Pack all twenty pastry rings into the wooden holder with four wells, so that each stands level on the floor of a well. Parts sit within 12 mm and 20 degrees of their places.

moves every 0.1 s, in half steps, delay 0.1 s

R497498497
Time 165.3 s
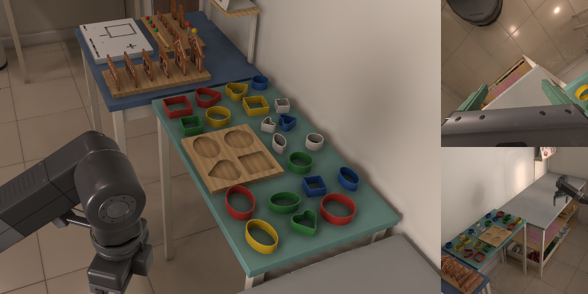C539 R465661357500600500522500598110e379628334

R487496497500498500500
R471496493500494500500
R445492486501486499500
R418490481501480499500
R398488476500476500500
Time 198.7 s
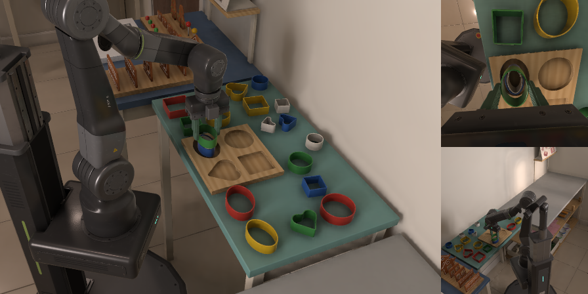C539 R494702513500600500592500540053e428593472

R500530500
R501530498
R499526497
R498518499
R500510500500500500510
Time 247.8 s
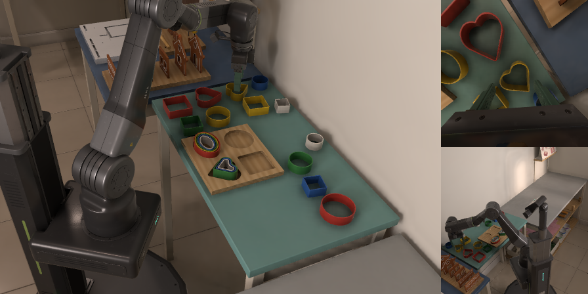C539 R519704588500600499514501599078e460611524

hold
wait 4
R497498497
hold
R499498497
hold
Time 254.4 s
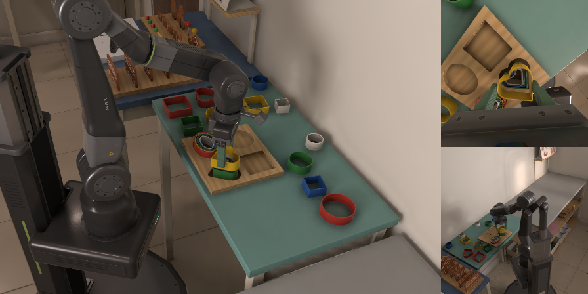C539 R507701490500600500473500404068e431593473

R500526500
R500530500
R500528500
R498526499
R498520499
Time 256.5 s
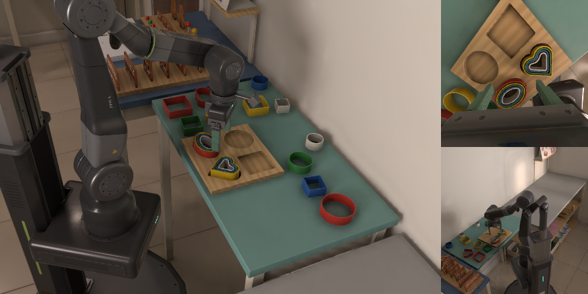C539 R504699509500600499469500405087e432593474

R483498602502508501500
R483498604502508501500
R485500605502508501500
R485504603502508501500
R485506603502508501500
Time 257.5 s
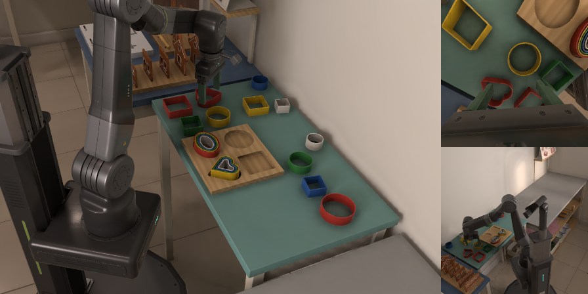C539 R494701565500600499455499411087e443597500

R491516560502504501500
R495512535
R498506514501502498500
R498500504
hold
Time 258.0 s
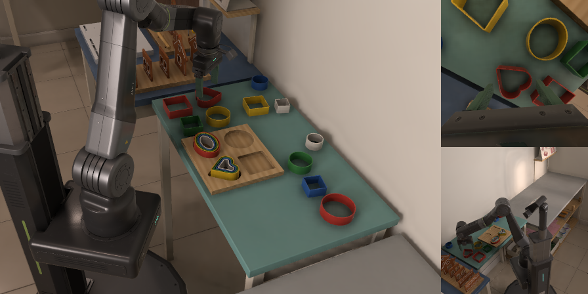C539 R492704577500600499452500412087e446601510

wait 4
R502498496
hold
hold
R499500497
hold
R499506497
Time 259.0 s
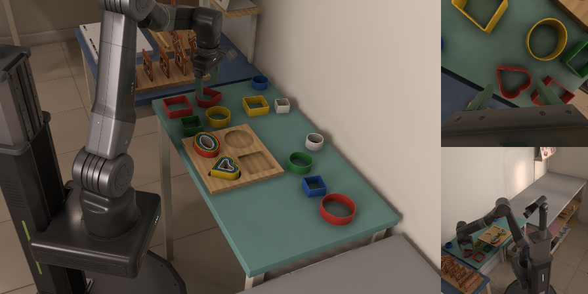C539 R493704576500600500452500412087e446601510

R499520497
R502530496
R501534498
R499528497
R499516497
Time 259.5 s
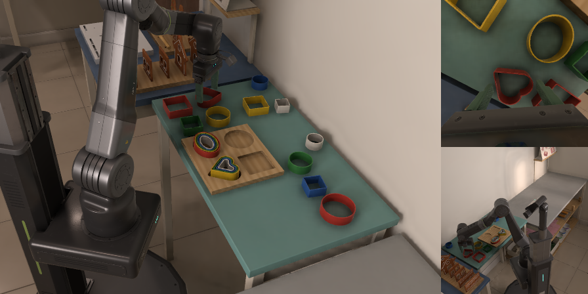C539 R493710576500600500452500412087e447602513

R499506497
R501502498
hold
R501500498502500501482
hold
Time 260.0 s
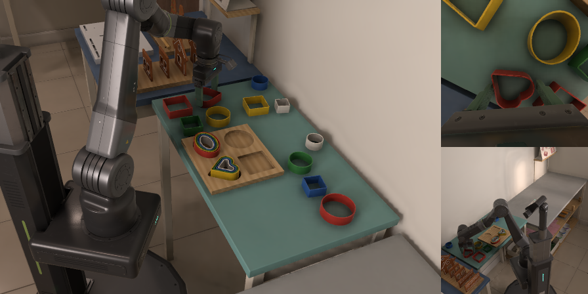C539 R493712576500600500452500412087e447602514

R499498497500500500500
hold
hold
hold
R501482498
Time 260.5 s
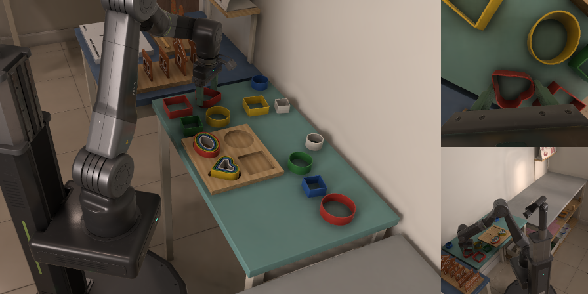C539 R492712576500600500452500412077e447602513

R501466494500504500500
R503456473500526500500
R507454450500548500500
R509462436500558500500
R509474434500562500500
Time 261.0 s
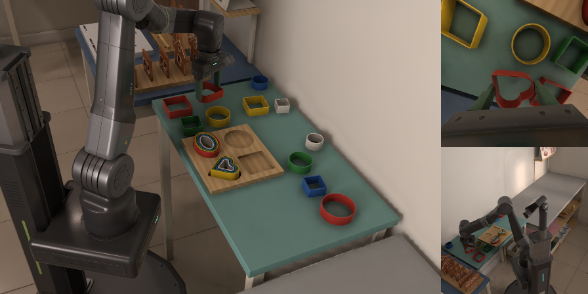C539 R494703569500600500432500426077e445599506

R510482432499562502500
R510486432499562502500
R510488432498564499500
R510490432498564499500
R509492434500564500500
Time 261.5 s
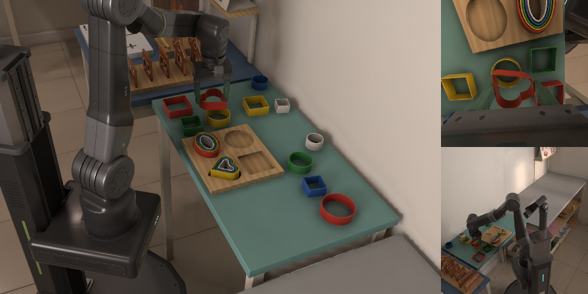C539 R496699553500600500404500472077e442595493

R509494434500562500500
R510494432500562500500
R510494432500564500500
R510496432498564499500
R509498434498562499500
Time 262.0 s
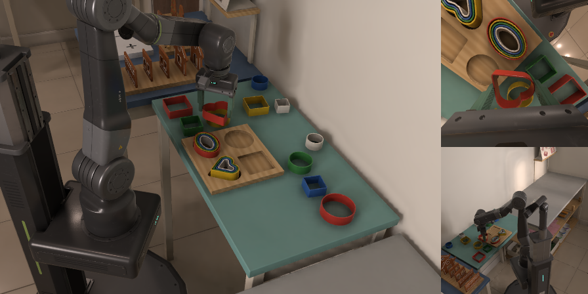C539 R500697533500600501407500537077e437593483

R509500434500562500500
R509500434500564500500
R510500432500564500500
R510500432498562499500
R509504434497562501500
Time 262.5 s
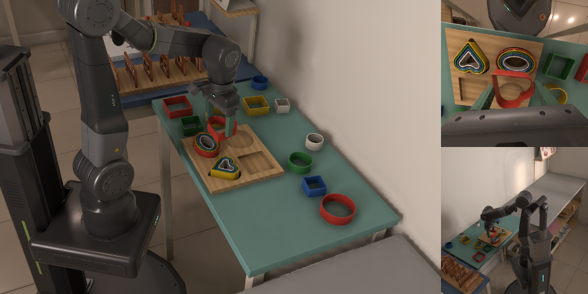C539 R503697515500600501445500583077e433593476

R511504435500564500500
R511506435500564500500
R509508434498562499500
R508510438498558499500
R507510444500552500500
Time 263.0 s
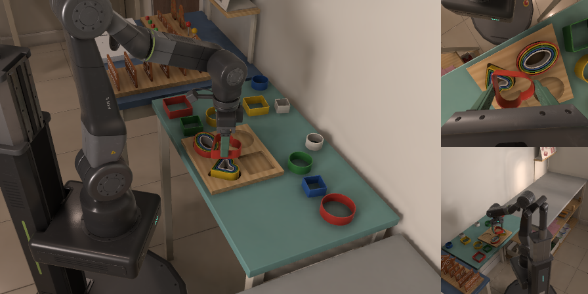C539 R506699498500600500501500600077e431593473

R505510459500540500500
R505506474498524499500
R503502488498510499500
hold
R500500500500500500500
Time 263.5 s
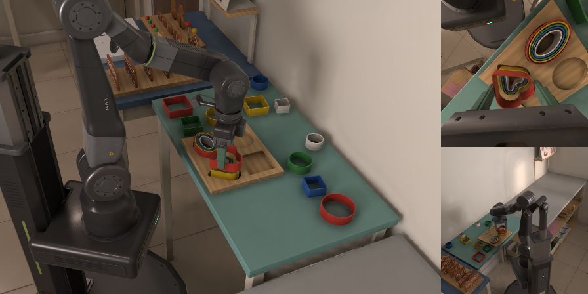C539 R507701490500600500527500596077e431593473

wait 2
R498500499
R498506499
R497514501
R497522501500498500500
R498528499
R498530499
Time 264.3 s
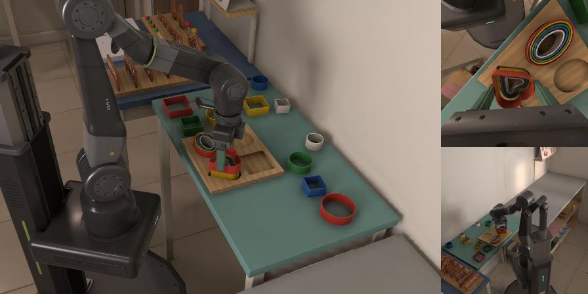C539 R507703490500600500527500596077e432593474

R500528500
R500522500
R500514500
R500508500500500500510
R498504499500500500507
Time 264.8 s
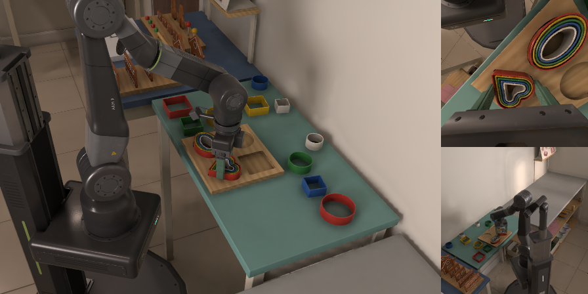C539 R507711490500600500526500597077e437593476

hold
hold
hold
hold
hold
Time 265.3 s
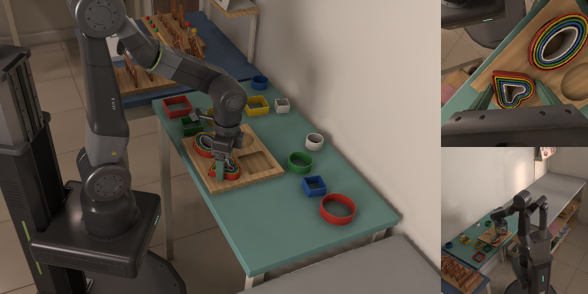C539 R507711490500600500526500597084e437593476

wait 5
R500484500
R502466505
R514450524500496500500
R529448548501492498467
R545462572499490497500
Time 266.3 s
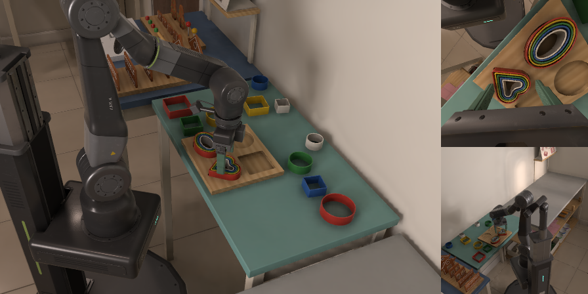C539 R507706491500600500526500597084e434593475

R554478585499488497500
R558488591500486496500
R557494593500486496500
R557496593500486496500
R557498593502486496500
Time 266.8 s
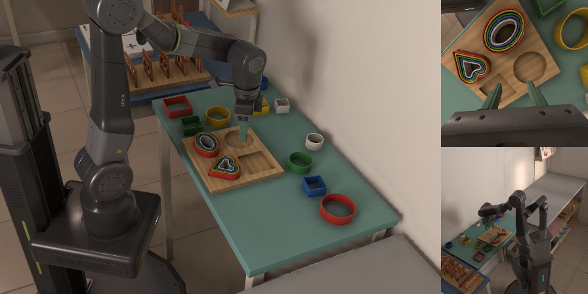C539 R522698515504600499514501599051e446594484

R557500593502486495500
R557502593501486494500
R556504592501486494500
R556506590502486496500
R558508591502486496500
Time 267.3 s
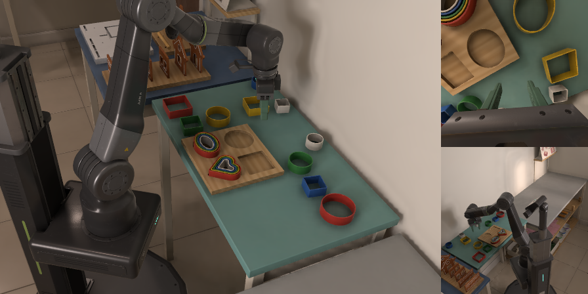C539 R537699541508600499500501600051e460601500

R556510590502486495500
R552514584502486495500
R548516576502488495500
R535514555502492496500
R519510530501496498500
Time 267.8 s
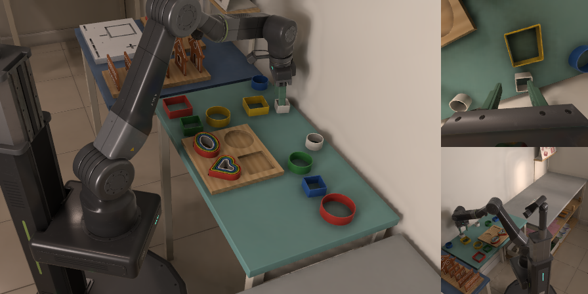C539 R552702565511599501488500599051e473612516

R508504512501498498500
hold
hold
hold
hold
hold
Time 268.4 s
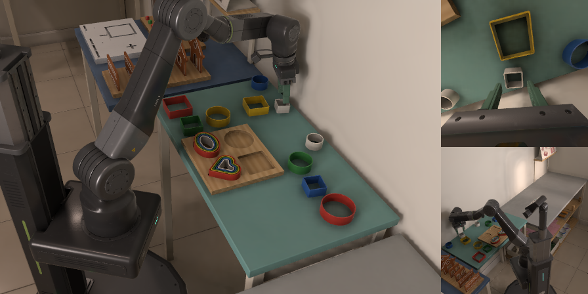C539 R555704570512599502486500599051e475615519

R496498498
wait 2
R499496497
hold
R499500497
R498512499
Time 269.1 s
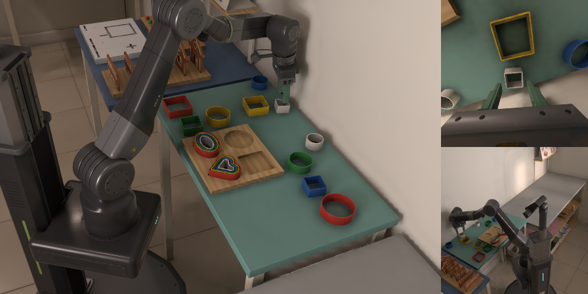C539 R554704569512599502486500599051e475615519

R497526497500498500500
R499532497
R499530497
R498520499
R498510499
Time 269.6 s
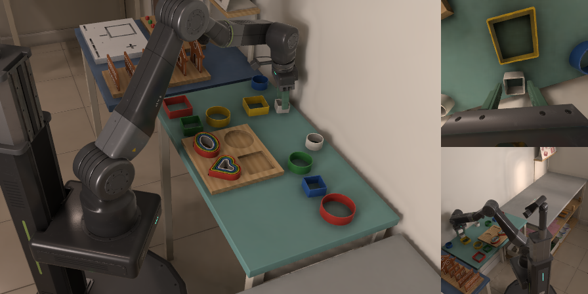C539 R554711569512599501485500599051e477616520

R498504499
hold
R498498499500500500482
hold
hold
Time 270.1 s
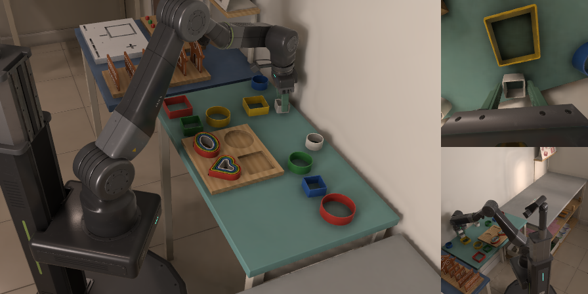C539 R554712569512599502485500599051e477617521

hold
hold
hold
R497484497500500500490
R495466491
R488450468501498498500
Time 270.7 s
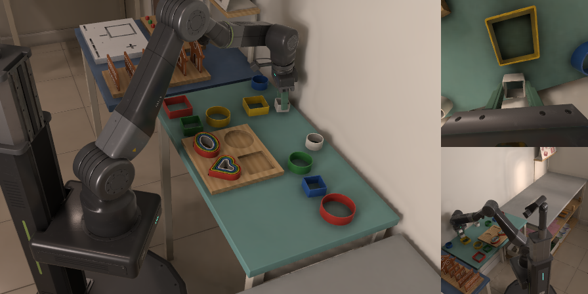C539 R554711569512599501485500599041e477616520

R479444443501494498500
R469454421500492500500
R465468410499490502500
R462478407499490502500
R463484405500490500500
